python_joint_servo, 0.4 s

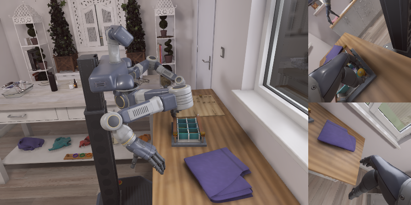R joints 45 101 90 111 -75 -114 -135, 140 -526 202, 0 0 -100, 96 -27 0, 96, tips 15 -12 123, 21 106 124, 4 106 125, -13 107 122, -28 104 102. L joints 45 93 -109 94 133 -61 -86, 386 108 92, -1 -4 -100, 44 90 -4, 23, tips 15 -27 125, 23 -65 126, 6 -65 126, -10 -41 66, -21 -39 60. Torso joints 533. Base. Camera 113 -1178 755, 10 91 -40, 99 -13 -5
right.servo_j([0.779, 1.765, 1.563, 1.935, -1.314, -1.996, -2.355])
right.gripper.move(0.096)
right.move_thumb(0.015, -0.012, 0.123)
right.move_index(0.021, 0.106, 0.124)
right.move_middle(0.004, 0.106, 0.125)
right.move_ring(-0.013, 0.107, 0.122)
right.move_little(-0.028, 0.104, 0.102)
left.servo_j([0.790, 1.618, -1.905, 1.645, 2.327, -1.063, -1.499])
left.gripper.move(0.023)
left.move_thumb(0.015, -0.027, 0.125)
left.move_index(0.023, -0.065, 0.126)
left.move_middle(0.006, -0.065, 0.126)
left.move_ring(-0.010, -0.041, 0.066)
left.move_little(-0.021, -0.039, 0.060)
torso.move(0.533)
base.move(0.000, 0.000, 0.000)

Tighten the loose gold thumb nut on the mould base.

right.servo_j([0.781, 1.757, 1.573, 1.936, -1.305, -1.991, -2.360])
left.servo_j([0.582, 1.572, -1.870, 1.441, 2.297, -1.426, -1.861])
left.gripper.move(0.004)
left.move_thumb(0.018, -0.058, 0.113)
left.move_index(0.021, -0.050, 0.120)
left.move_middle(0.005, -0.050, 0.119)
left.move_ring(-0.010, -0.041, 0.063)
left.move_little(-0.020, -0.039, 0.057)
torso.move(0.537)
